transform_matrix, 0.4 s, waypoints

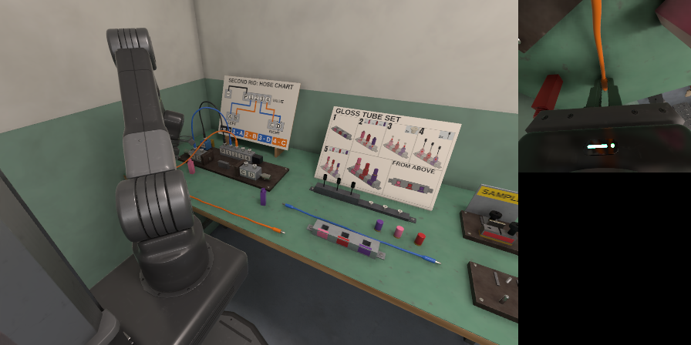R 417 463 15, -32 16 -93, -46 -89 0, 10. Base. Camera -140 -344 562, 72 43 -54, 50 -87 -2
matrix: 0.827 -0.461 -0.321 0.417 -0.431 -0.887 0.164 0.463 -0.361 0.003 -0.933 0.015; gripper: 0.010
base: 0.000 0.000 0.000

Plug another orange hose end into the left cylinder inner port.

matrix: 0.835 -0.470 -0.285 0.422 -0.464 -0.881 0.092 0.460 -0.295 0.055 -0.954 0.052; gripper: 0.000
